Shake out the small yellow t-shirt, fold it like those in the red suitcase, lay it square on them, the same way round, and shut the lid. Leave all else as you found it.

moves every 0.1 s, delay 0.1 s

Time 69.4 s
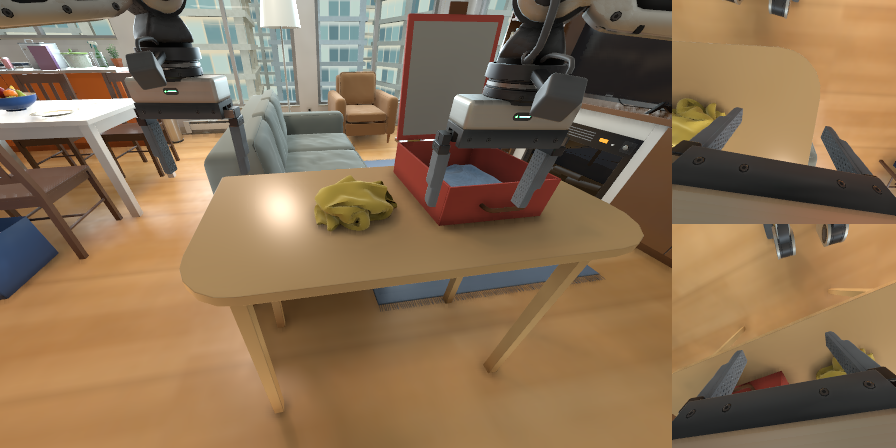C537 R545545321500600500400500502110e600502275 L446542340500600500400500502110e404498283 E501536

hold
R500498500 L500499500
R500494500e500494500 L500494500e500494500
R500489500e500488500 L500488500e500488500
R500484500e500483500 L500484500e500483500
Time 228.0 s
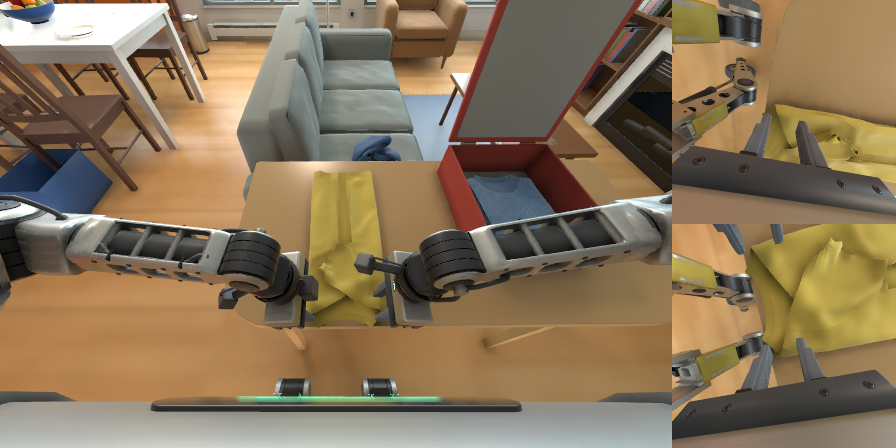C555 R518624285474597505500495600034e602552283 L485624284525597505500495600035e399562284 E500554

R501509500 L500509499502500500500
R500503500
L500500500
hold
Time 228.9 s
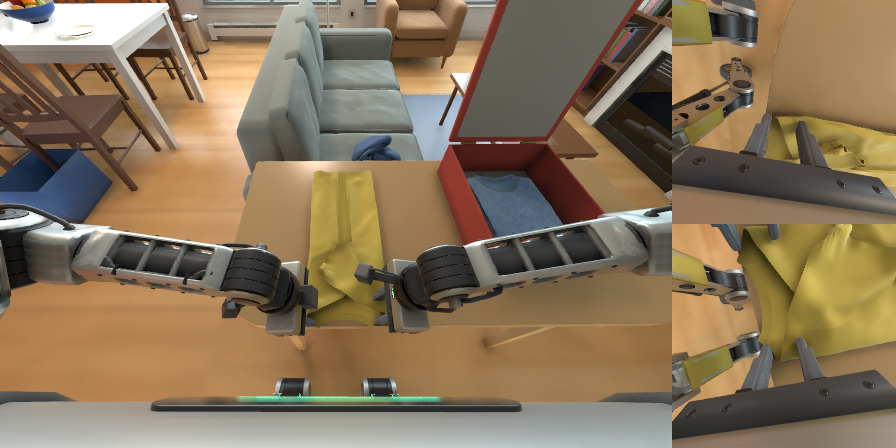C555 R519627285475597507500493600034e602553283 L485627284525596507500493600035e400563283 E500554

R500502500 L501503500
R500502500 L501503500
L501503500
L500503500
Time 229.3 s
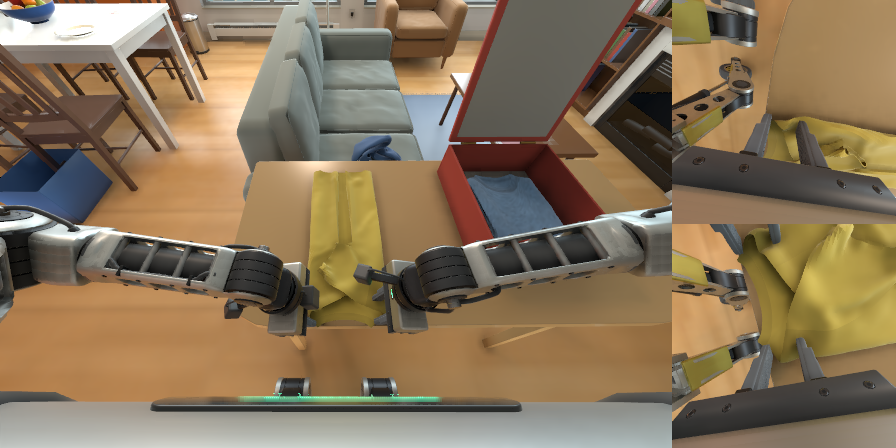C555 R518628285475597507500493600034e601554283 L485628284526596507500493600035e400563283 E500554

R500501500
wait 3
R500501501500500500495 L500503500500500500494
L500503501
R500502501500500501494 L500503502500500500493
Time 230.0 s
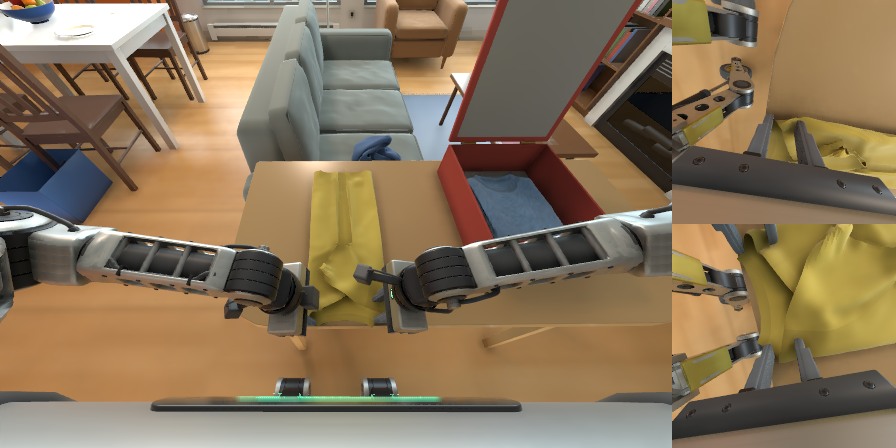C555 R518628285475596507500492600024e601554283 L485628284526596507500493600024e400563283 E500554

R500502502
R500502502499500500494 L500502502500500500494
R500502502
R500502501500500500493 L500503502499500500493
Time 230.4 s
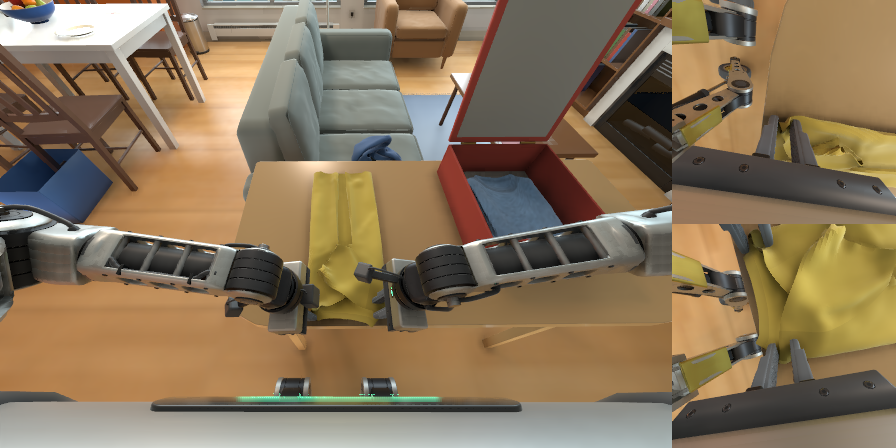C555 R518628286474596507500493600018e602554283 L485628285526596507500492600018e400563284 E500554

R500502502
R500502501499500500496 L499503501499500500496
R500502502 L499503502
R500503502500500500495 L499503502
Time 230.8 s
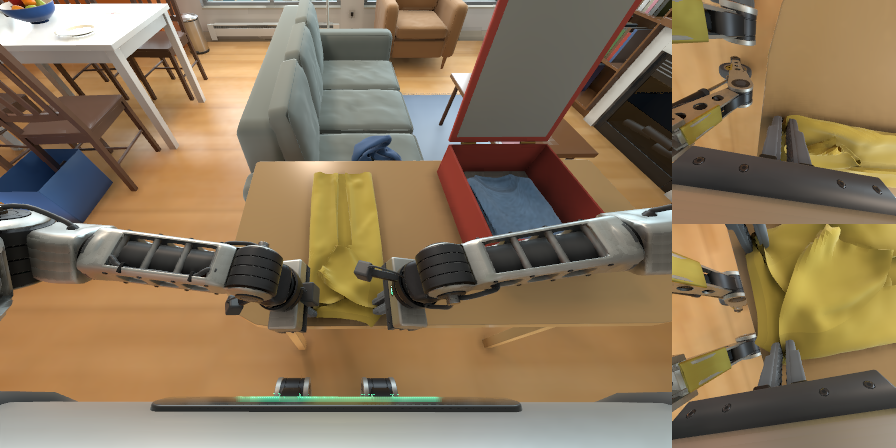C555 R518628286474596507500493600007e602553283 L485628285526596506500493600008e400563284 E500554

hold
R500502502 L500503503
hold
L499503502
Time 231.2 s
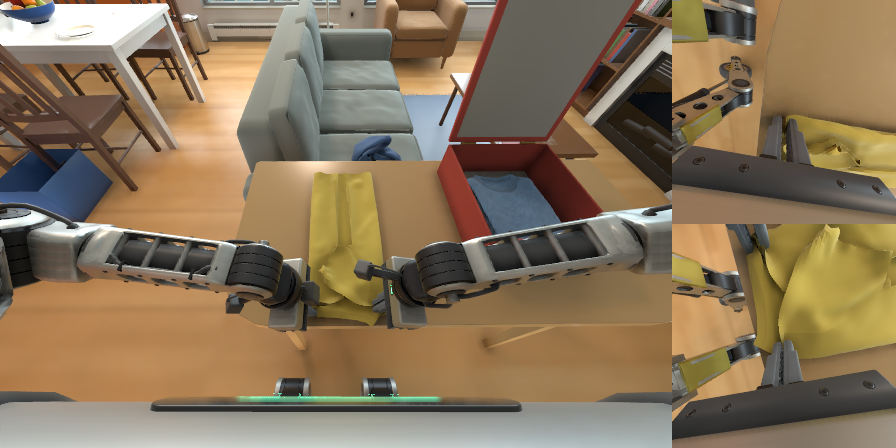C555 R518628287474596507500493600002e601553283 L486628286526596506500493600008e400563284 E500554

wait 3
R501502501500500500513
R501501501
R500499500500500500526
R500497499
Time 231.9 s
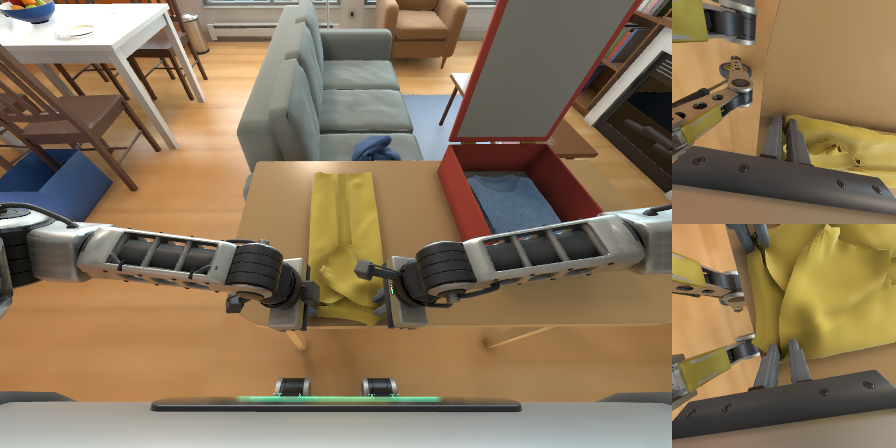C555 R518628287474596507500493600030e602553283 L486628286526596506500493600008e400563284 E500554

R500496499500500500504
R501496498501501496500
R503497497503501492504
R503498497504501491500
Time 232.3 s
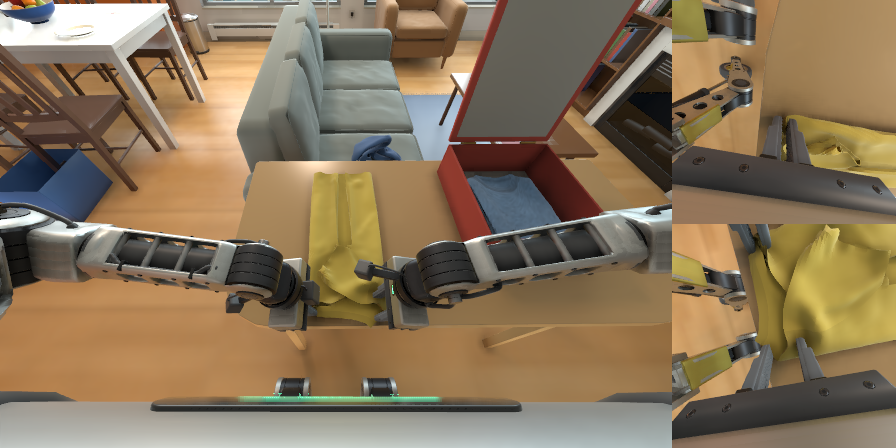C555 R519626286478597508500492600038e600554285 L485628286526596506500493600008e400563284 E500554

R503499497503501492500
R502504499502501494500
R501508500
R501506501
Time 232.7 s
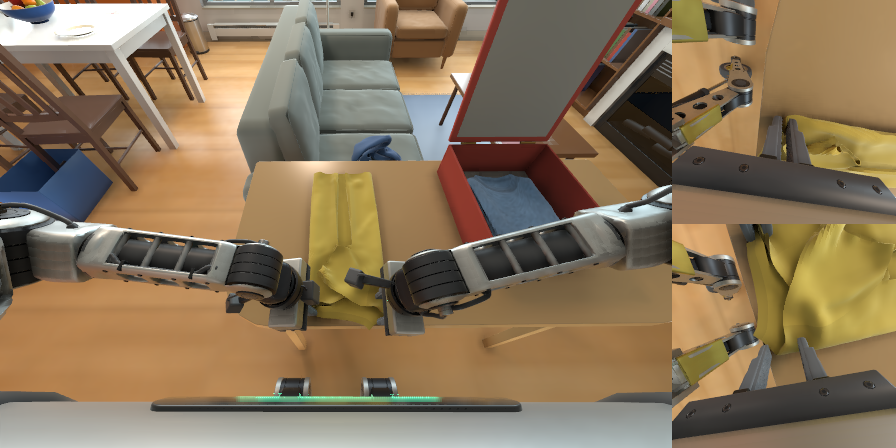C555 R520627285488598513501487599038e596556287 L486628286526596506500493600008e400563284 E500554

hold
R500501500
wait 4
R500501501
R500503501
hold
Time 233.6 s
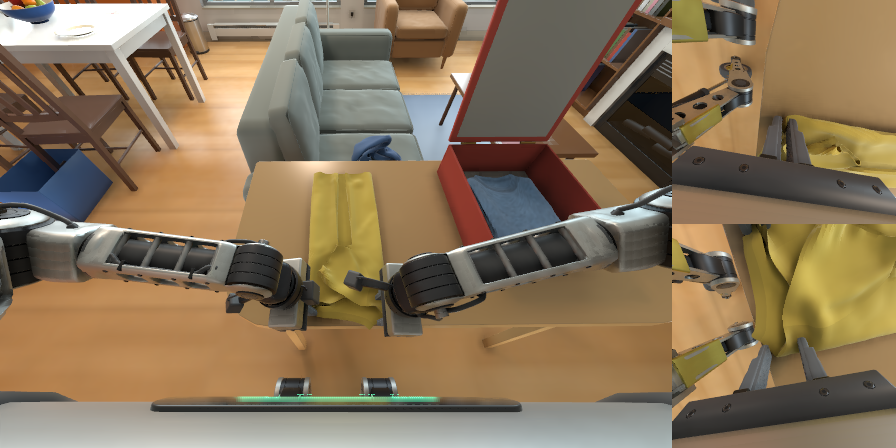C555 R520628285488599512500488599038e596556287 L485628286526596506500493600008e400563284 E500554

R499504500
hold
hold
R500503501
R500503500500500501500
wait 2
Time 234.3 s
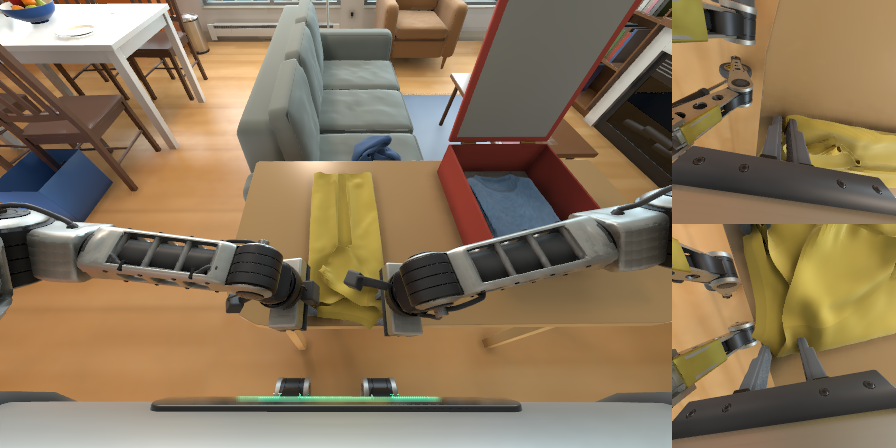C555 R520628285488599512500488599038e596556287 L485628286526596506500493600008e400563284 E500554

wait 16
R500503500500500500494
R499503501
R499503503500500500493
hold
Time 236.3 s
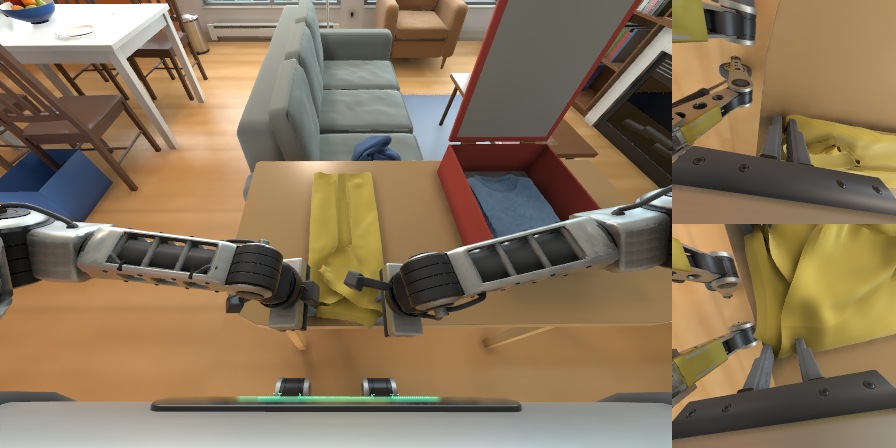C555 R520628285488599511500488599025e596556287 L485628286526596506500493600008e400563284 E500554

R500502503501500500494
R500503504
R500503503500500500493
hold
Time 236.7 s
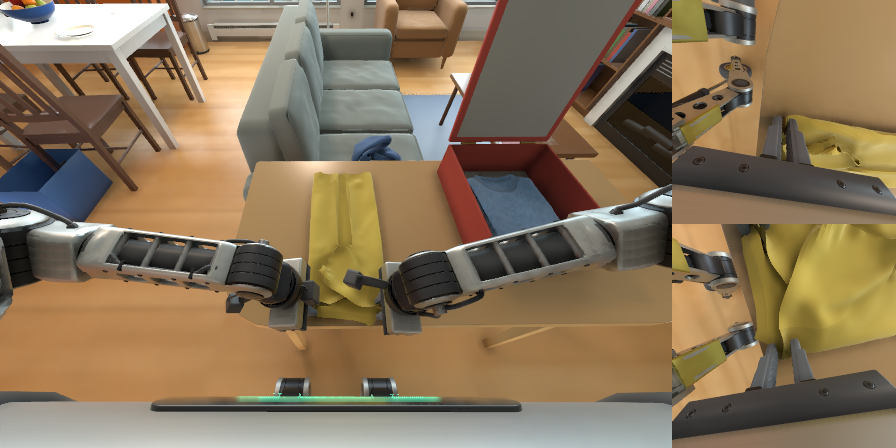C555 R520628286488599512500488599013e596556287 L486628286526596506500493600008e400563284 E500554

R501503502500500500495
R501503502
R501503502
hold
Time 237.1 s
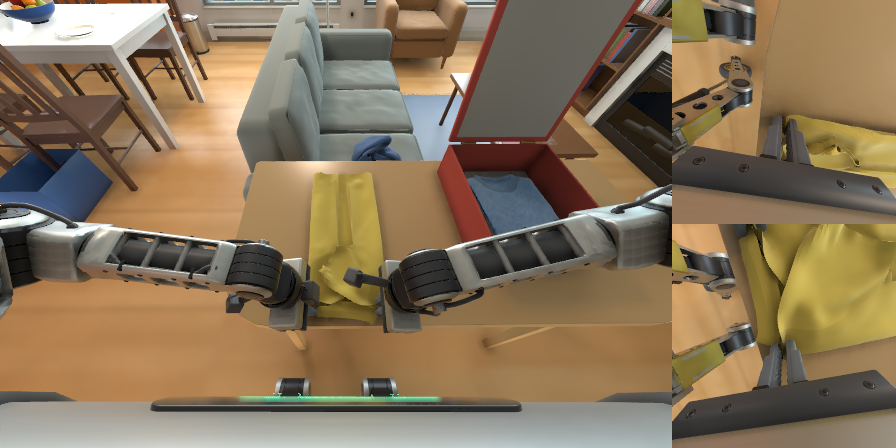C555 R520628287487598512500488599009e596555287 L486628286526596506500493600008e400563284 E500554

R501504502
R501504502
hold
hold
R501499502 L499499502501499500500
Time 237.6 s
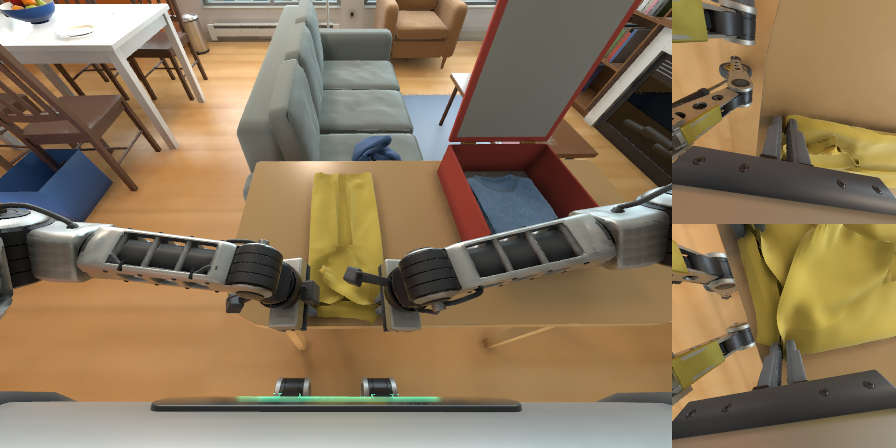C555 R520628287487598512500488599008e596555287 L486628286526596506500493600008e400563284 E500554

R501495502499500501500 L499495502
R500492501499500502495 L500492502502500501500
R500490501 L500490502502500501500
R500490501499500501500 L500490502502500500495
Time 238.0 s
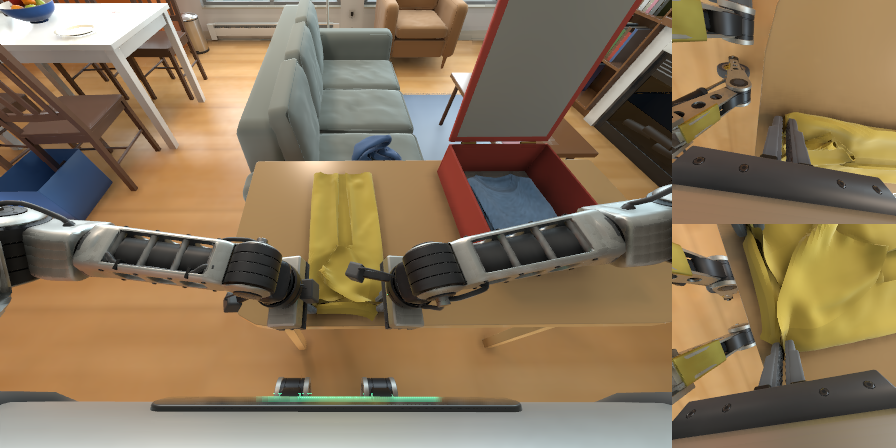C555 R520625287486598511500489599004e598553287 L485625286526596509500491600007e400562284 E500554

R500489501499500501500 L500490501
R500483501500500501500 L500484501501500500500
R500477502501500500500 L500478502502500500500
R500475502501500500500 L500475502
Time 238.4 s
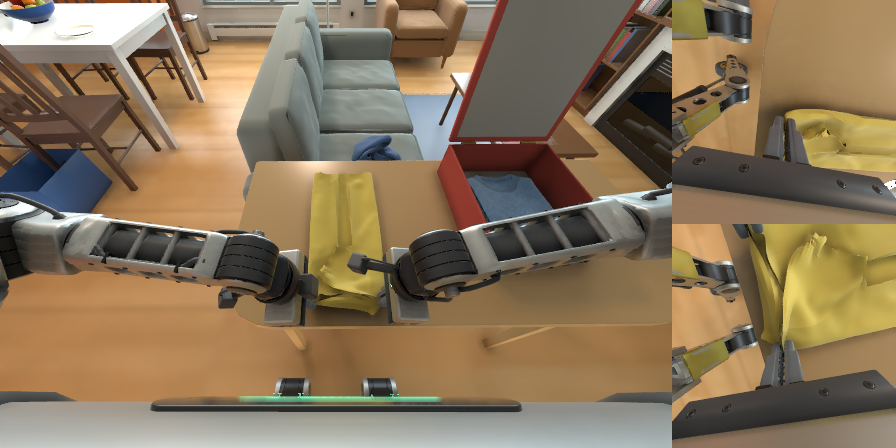C555 R520618288485598511500489599004e599550287 L485618287526596511500489599005e399559285 E500554

R500475502501500500500 L500475502
R500475502501500500500 L500474502501500501500
R500475503501500500500 L500474502
R500475502501500500500e500484504 L500475502501500500500
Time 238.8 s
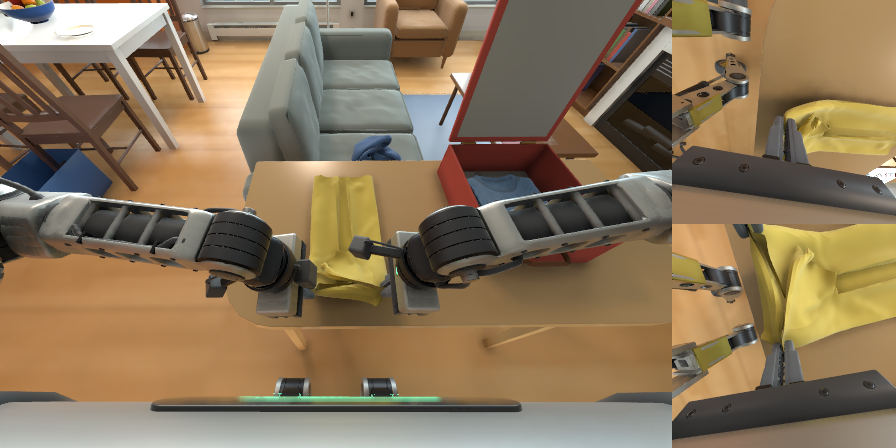C555 R520605289484598513500487599004e600544288 L485605288525596512500487599005e399554288 E500554

R500475502e500483504 L501475502501500500500
R500475502e499484503 L500475502
R500475502 L500475502499500500500
R500474502499500500500 L500475503
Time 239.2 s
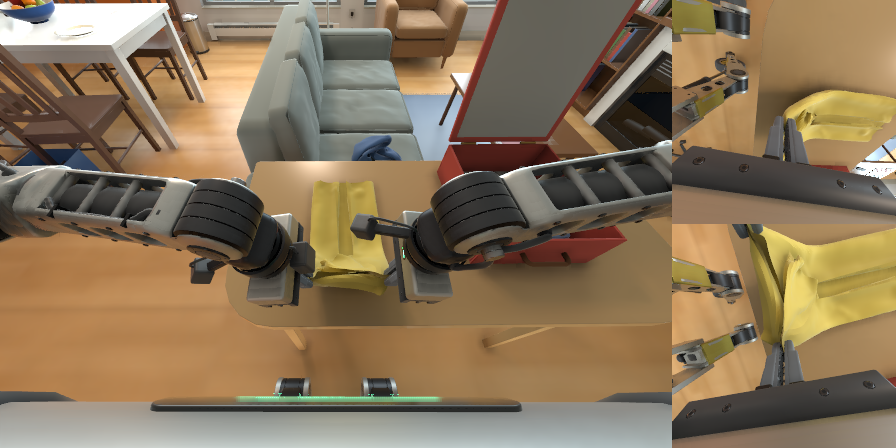C555 R520595290484598513500487599004e600537289 L485595289525596513500487599005e400548291 E500554

R500474502498500500500 L501475503498500500500
R500475503498500500500 L501475502498500500500
R500475503498500500500 L500475502498500500500
R500475503498500500500 L500475502
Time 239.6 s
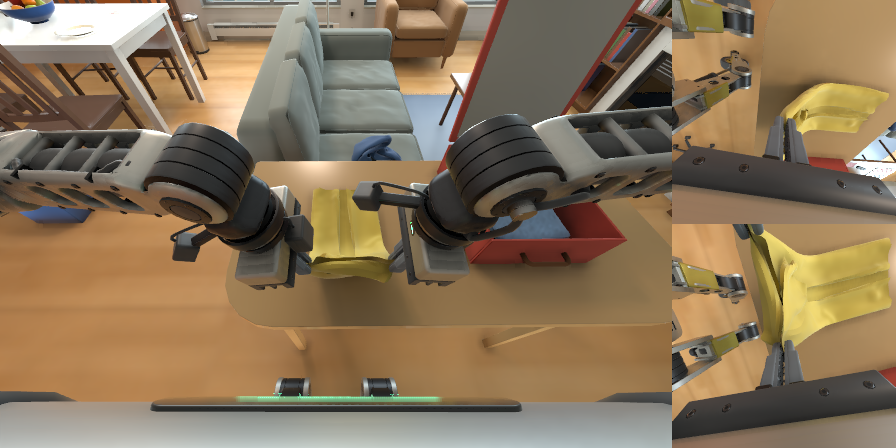C555 R520584291484598510500490599004e601531290 L485584290525596510500490599005e401542293 E500554

R500477502 L500476502498500500500e501483504
R499486501499500500500 L500485502
L500495501
R500500500
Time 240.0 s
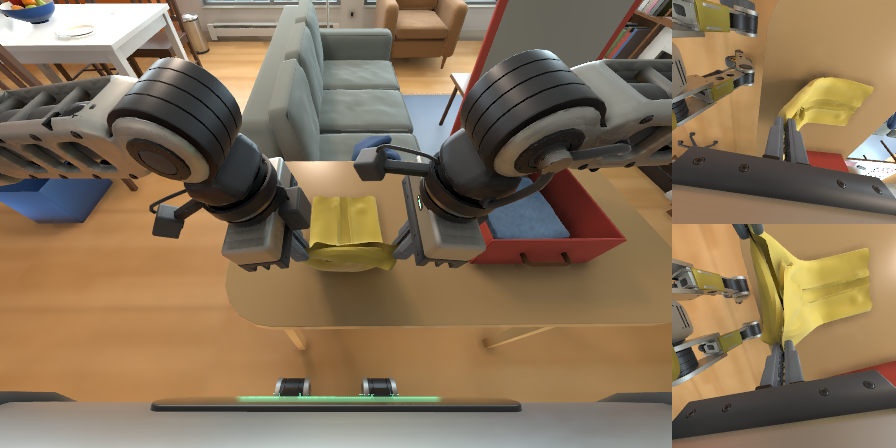C555 R520578291484598509500491600004e600527290 L485577290525596508500492600005e401537294 E500554

hold
R500500500
hold
R500501507499500500500 L500501507
R500502518498500500500 L500502518498500500500
R500503526497500500500 L500504526497500500500
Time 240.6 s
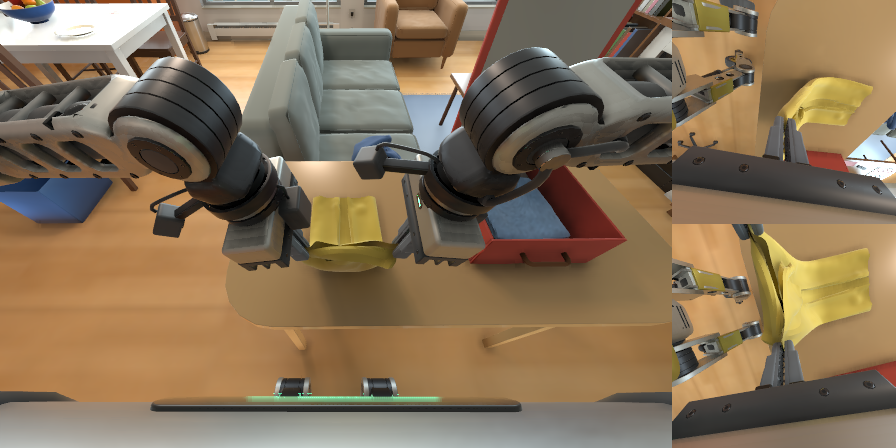C555 R520578294484598508500492600004e600528290 L485578292525596508500492600005e401538294 E500554

R500503529497500500500 L500504529497500499500
R500504529497500500500 L500505529497500499500
R500507528496500500500e493501505 L499507528496500500500
R500509528496500500500 L499509528496500500500
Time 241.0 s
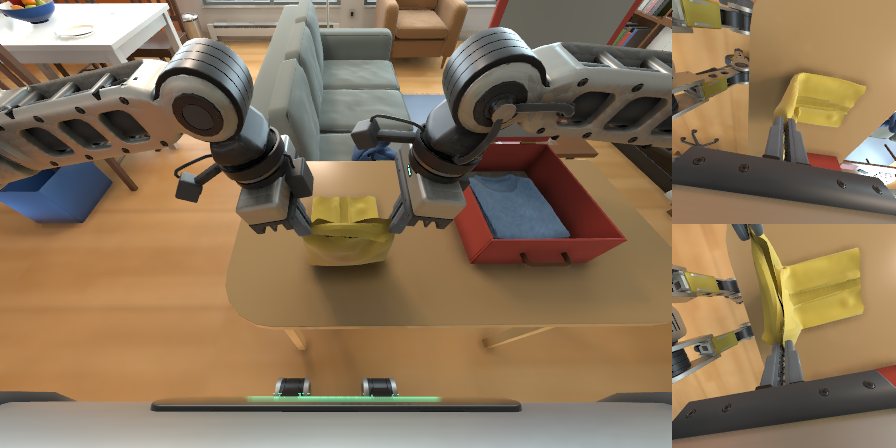C555 R520580306485599502500498600004e599529291 L485580305526596502500497600004e401540294 E500554

R499509529496500500500 L499509529496500500500
R499510526496500500500 L500509526496499500500
R500510522497500500500 L500510522496499500500
R500509520498500500500 L500510519497500500500
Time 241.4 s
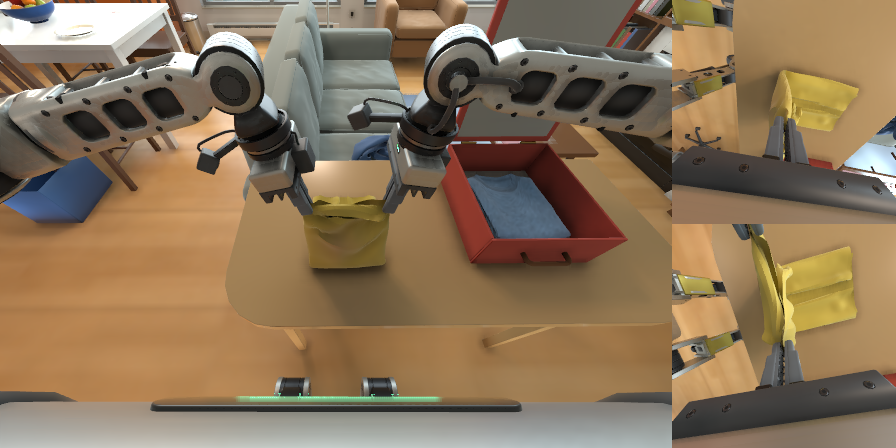C555 R520584317485599495500505600004e595531294 L485583316526596496499504600004e404541295 E500554

R500509519497500500500 L500509519498500500500
R500510519497500500500 L500509519497500500500
R501510519497500500500 L500510519497500500500
R500511520497500500500 L500512520497500500500e511502505
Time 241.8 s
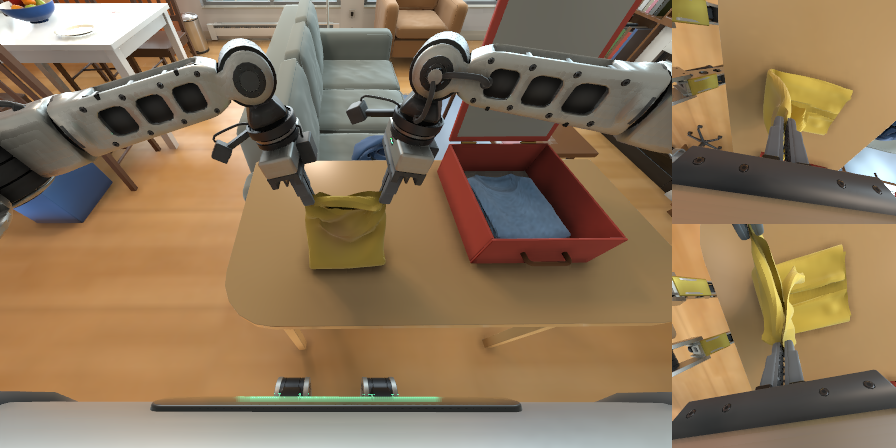C555 R519588326485598491500509600004e591533296 L485588325526596491500509600004e407543297 E500554

R500516523497500500500 L499516523496500500500e513501506
R500519525496500500500 L499519525496500500500
R499520526495500500500 L500520526496500500500
R499519522496500500500 L500519523496500500500
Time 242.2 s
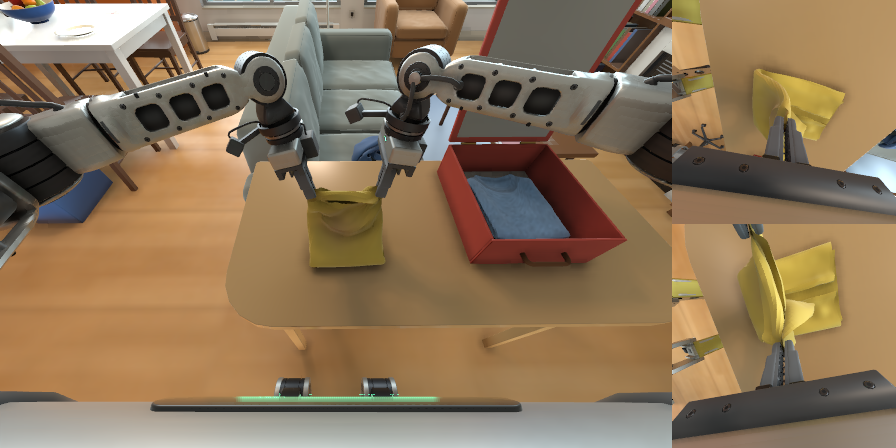C555 R519595336485598485500515599004e583537300 L485595335526595485500515599004e414545300 E500554

R500517517498500500500 L499516517
R501515513499500500500 L499515513499499500500
R500515512498500500500 L500515512498499501500
R500515513498500500500 L500515512497500501500
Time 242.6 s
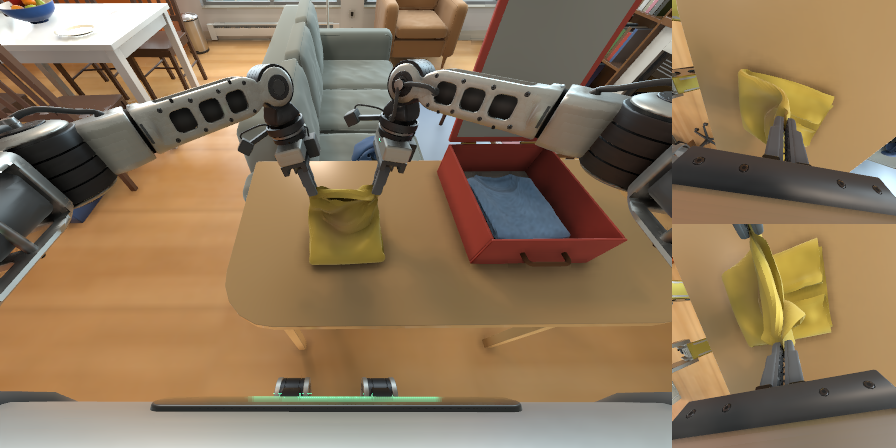C555 R519603344485597480500520598004e576541302 L485603343526595481500520598004e421548301 E500554

R500515512498500500500 L500515513498500500500
R500516511498500500500 L500516512498500500500
R500518510498500500500 L500518510498500500500
R500520509498500500500 L500520508498500500500
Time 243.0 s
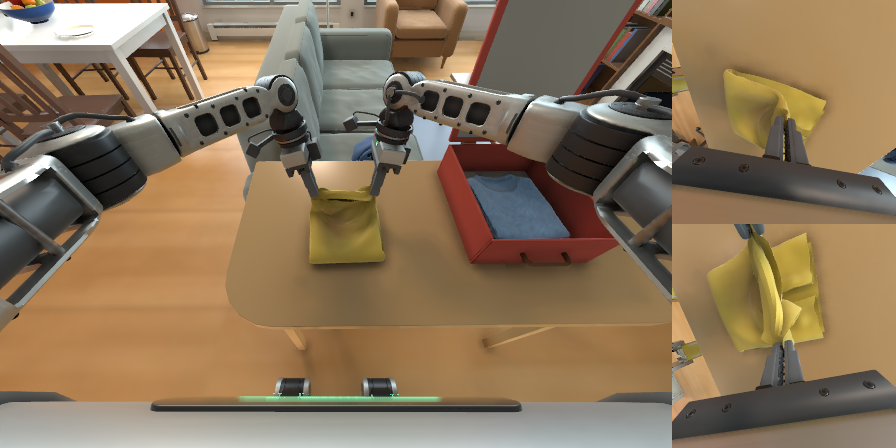C555 R519609349485596477500523597004e568545304 L485609348526594478500523597004e429550303 E500554

R500520509498500500500 L500520509498500500500
R500518507498500500500 L500518508
R500517504 L500517505499500500500
R500516503499500500500 L500516502499500500500
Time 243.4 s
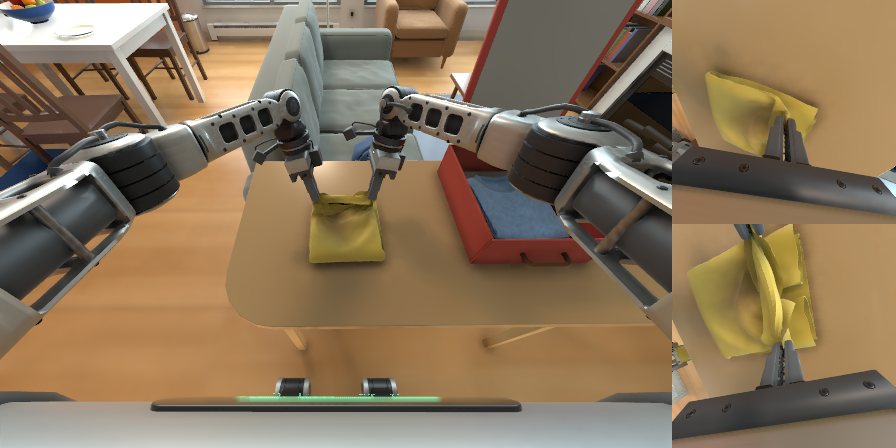C555 R519618352484595474500526596004e560548304 L485618351526593475500526597004e437553303 E500554

R500516502 L500515502
R500512501 L500511502
R501505501500500499500 L500505501
L500501500499500501500
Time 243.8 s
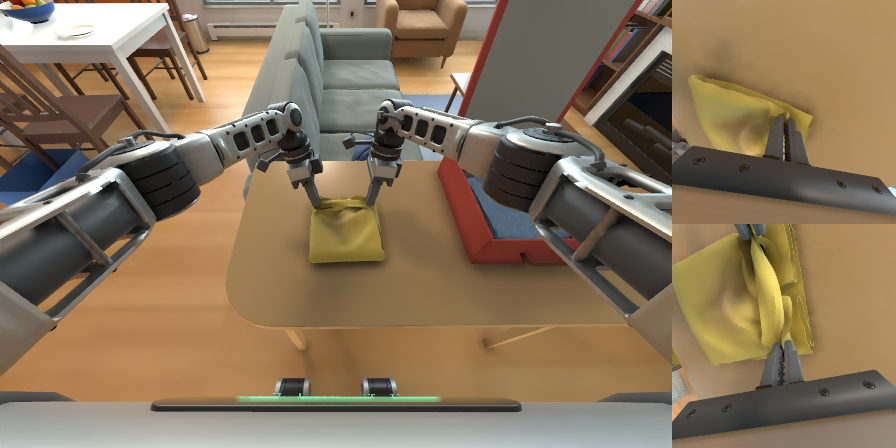C555 R519623353484595473500527596004e555551303 L485623352526593474500527596004e441554302 E500554

hold
hold
hold
hold
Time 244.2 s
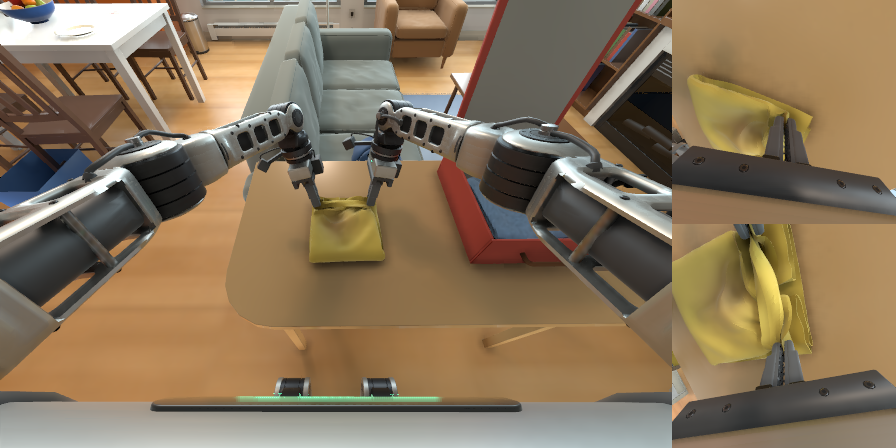C555 R520623353485595473500527596004e555551304 L485623352526593473500527596004e443554302 E500554

hold
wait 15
R500501503503500500511 L500501503504500500511
R499501506507500500526 L500501506508500499526
R499500507509501500500 L500501507509500499500
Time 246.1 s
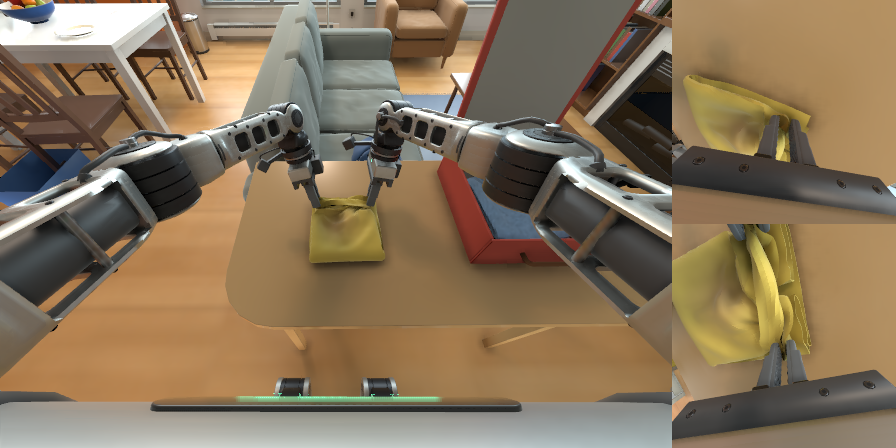C555 R519624354485596478500522597030e558551303 L485624353526594479500522598030e439555302 E500554

R499500507509501500500 L500500507509500500500
R500500510510500501500 L501500510510500500500
R500500514511500501500 L500500514511500500500e490497500
R500500516511500500500 L500500515512500500500
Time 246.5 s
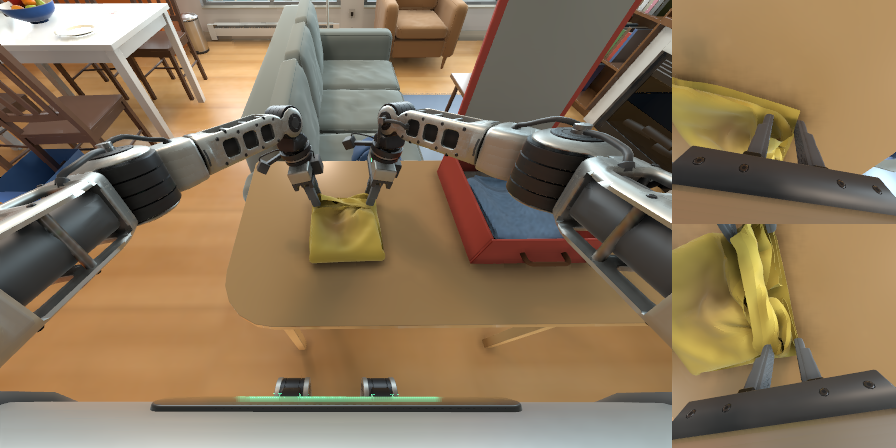C555 R519624358484598493500507600030e564550303 L485624357526596493500507600030e433555302 E500554

R500501516511500500503 L500500516512500500500
R500500515512500500500 L500500515511500500500
R501498515512500500500 L500499515511500499500
R500497516512500500500 L500498515512500499500
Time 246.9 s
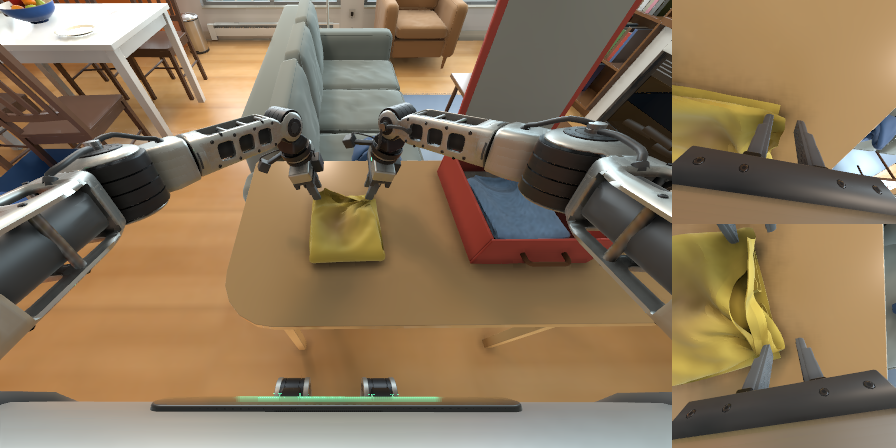C555 R519623365484598510500490599033e567549303 L485624364526596510500490599030e430554301 E500554

R500496515511500500500 L500496515511500500500
R500489511507500500500 L500488511508500500500
R500480507504500500500 L500479507504500500500
R500475505503500500500 L500475505502500500500
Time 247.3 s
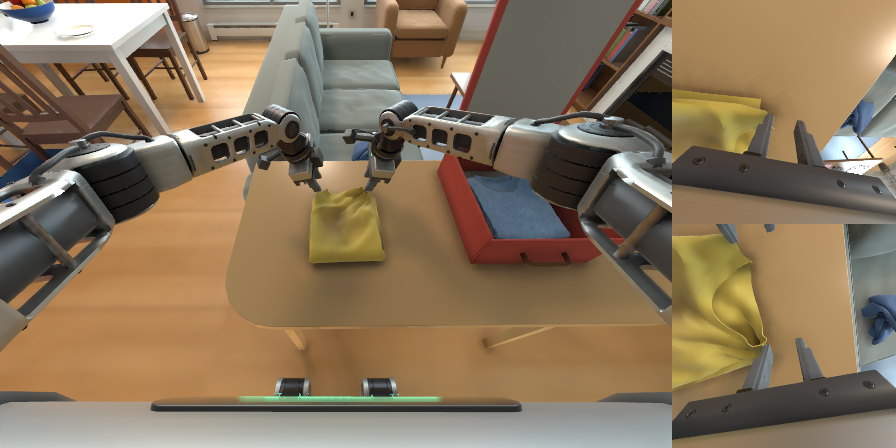C555 R519618370484596521500478598033e570547303 L485619369527594521500478597030e427553301 E500554

R501475502 L498475502502500500504
R506478490499500500500 L493478490499500500500e481487499
R510481477496500501503 L487481478496500500500
R513483470495500502500 L484483472495500500500
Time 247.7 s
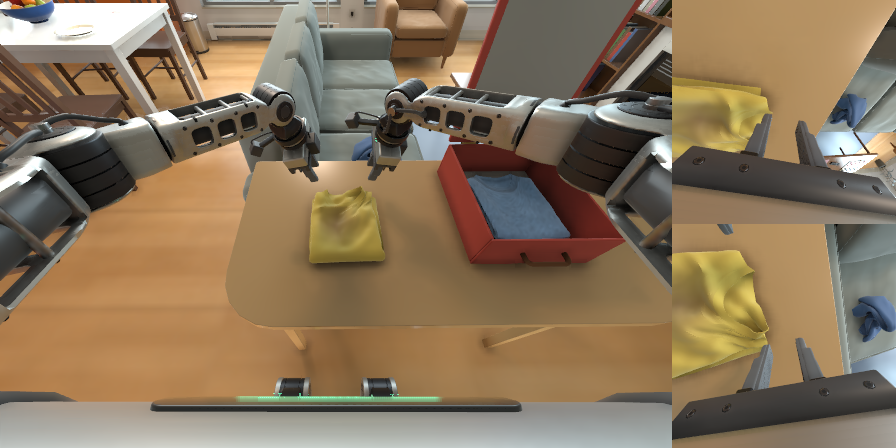C555 R522609366484596521501479598036e578541302 L482609365526594521500479598034e419548301 E500554

R513483470494499502500 L484483471495500500504
R513483470494499502500 L484483471494500500500
R513483470494500502504 L484484471494500500500
R514483470494500502500 L484484472494500500500
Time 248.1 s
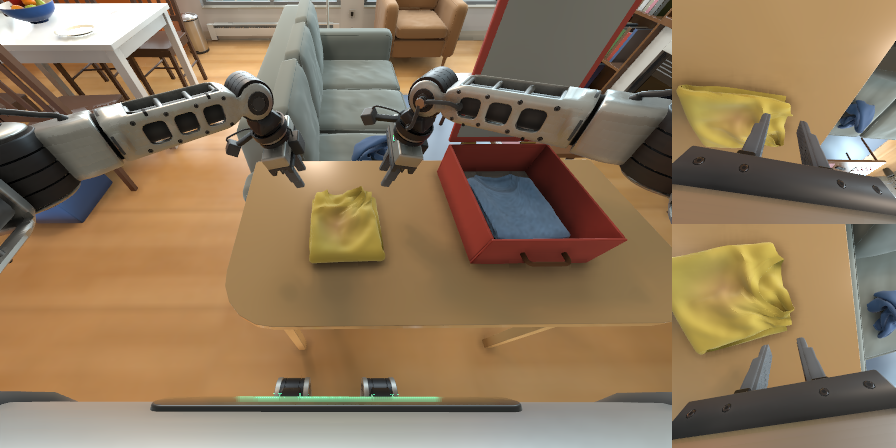C555 R527601353481597513500487599040e590538296 L475601352526596513500486599038e407545296 E500554

R512484473495500501500e521489488 L485484474495500500500
R507490483497500501500 L491490484497500500500
L497497494
R501501500
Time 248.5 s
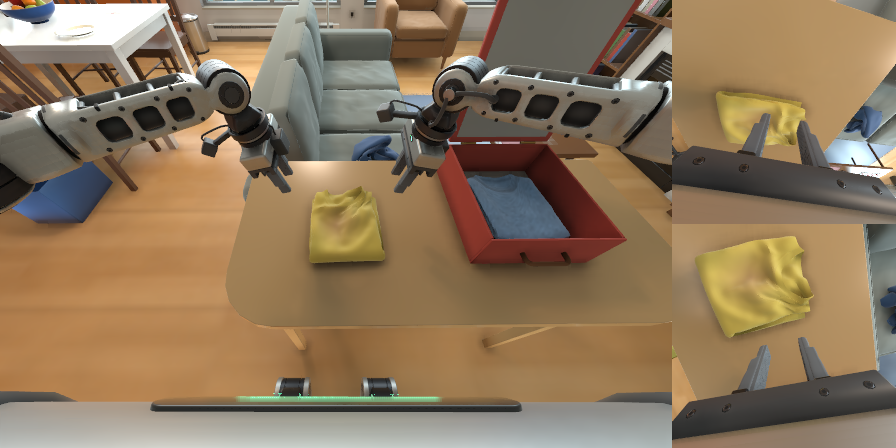C555 R531596345479597509501491600040e596535293 L471597345526596509499491600038e401543293 E500554

hold
R499501498 L501501498500501500503
R494506488501500499500 L508506488501501501500
R489512478503500498503 L515512476503500502500
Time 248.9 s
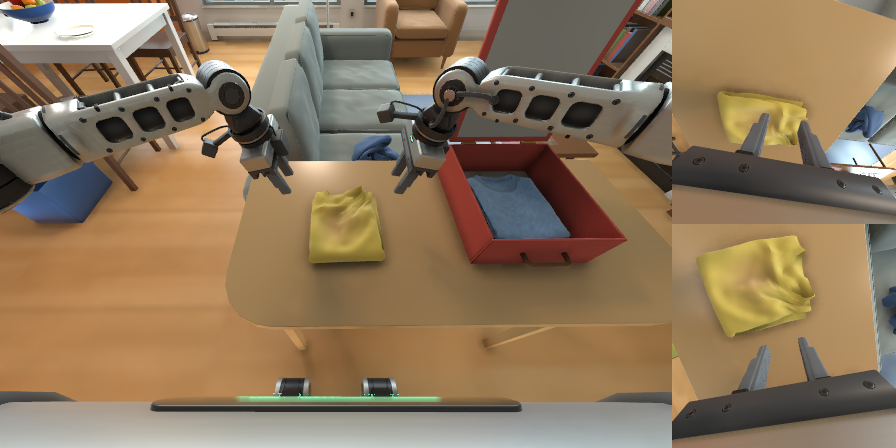C555 R530598343480598509501491600040e596535292 L472598343526596509500490600041e401543293 E500554

R486514472504500498500 L518514470504499502500e499504498
R486514471504500498500 L518514470504500502503e502504500
R486515472504500498500 L519514470503500502500e504507501
R486515472504500498503 L519514470503500501500e506509501
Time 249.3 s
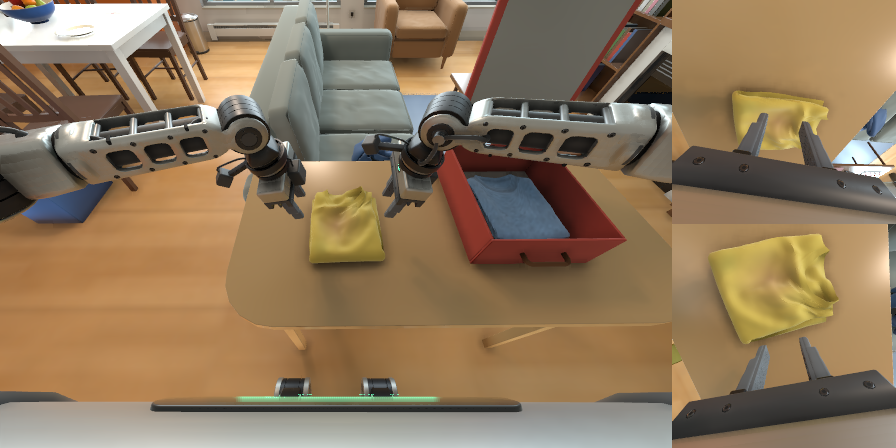C555 R523605329483597516500484599046e597538292 L481605328522596516500484599044e402546293 E500554

R486514472504500499500 L518514470504500501500
R487514473504500499500 L517514471504500502500
R492516480 L511516479
R497519487 L504519486
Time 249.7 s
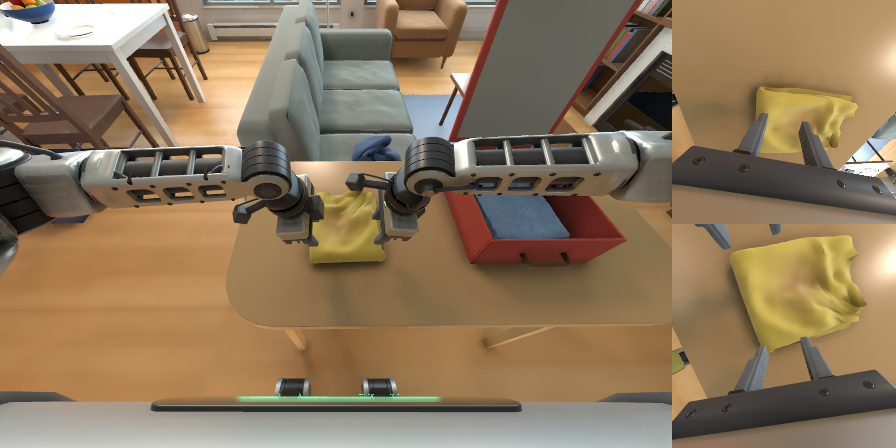C555 R519611320484597520500479598046e596542292 L487611318521596520500479598044e405551293 E500554

R500520490 L499520490
R500519490 L499519491
R500512494 L500511495
L500504498
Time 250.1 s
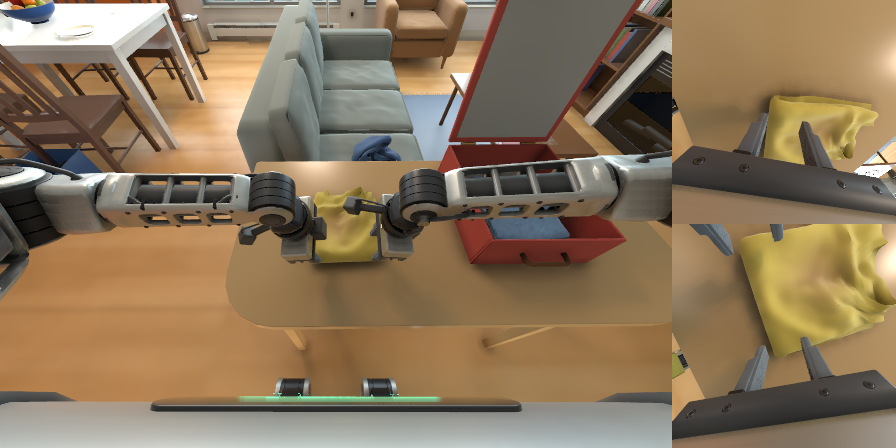C555 R519618316484597520500480598046e595546291 L487618314521596520500480598044e405555292 E500554

hold
hold
R501505502 L500505501
R501510503 L500511502
R500513503 L500513502
